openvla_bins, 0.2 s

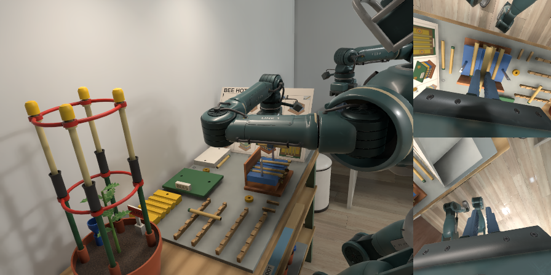R 523 -99 1099, 10 93 36, 77 -31 57, 18. L 224 22 983, 10 92 38, -50 38 -78, 11. Base. Camera 566, -11 -92 -37

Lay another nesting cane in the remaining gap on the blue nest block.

128 128 128 128 128 128 41 132 153 138 128 128 128 0 128 128 128
